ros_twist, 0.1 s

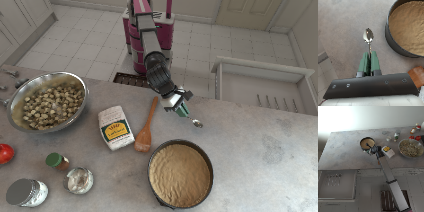R 888 428 262, 29 63 -72, 92 -40 3, 7. Camera 1256 386 857, -54 -8 -84, -19 98 2

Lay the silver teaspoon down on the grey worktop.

twist: {linear: {x: 0.012, y: 0.029, z: -0.197}, angular: {x: 0.23, y: -0.01, z: 0.20}}
gripper: {position: 0.000}
